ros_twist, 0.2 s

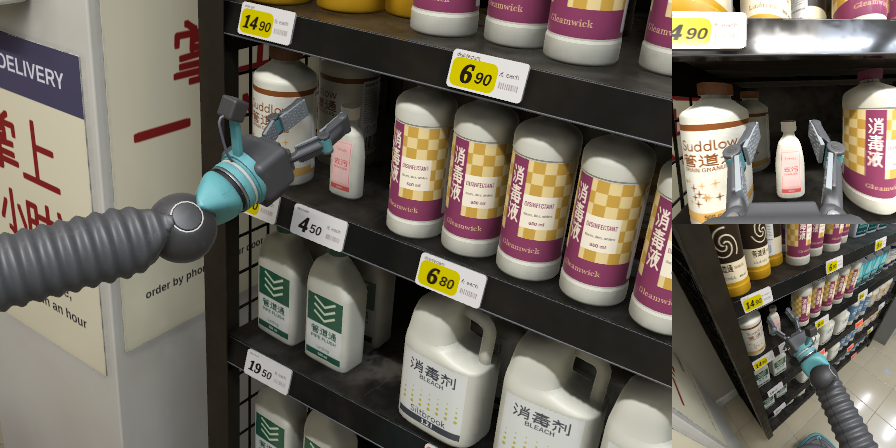R 460 -95 1047, 93 -7 36, -8 -100 0, 62. Camera -323 -729 1385, 72 55 -43, 62 -78 5

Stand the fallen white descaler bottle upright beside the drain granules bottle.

twist: {linear: {x: -0.164, y: 0.062, z: 0.000}, angular: {x: -0.01, y: 0.31, z: 0.01}}
gripper: {position: 0.062}
